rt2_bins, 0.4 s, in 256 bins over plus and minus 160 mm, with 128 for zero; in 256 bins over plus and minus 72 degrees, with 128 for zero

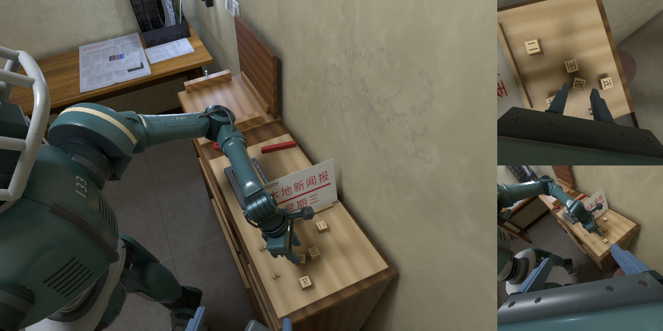R 429 -96 1230, -10 76 -64, 99 5 -10, 110. L 489 181 915, 39 -1 -92, 2 -100 1, 40. Base. Camera 497 -215 1697, -18 65 -74, 98 17 -8

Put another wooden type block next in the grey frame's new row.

0 128 128 128 128 128 128 0 128 127 125 129 127 126 163 128 128 128
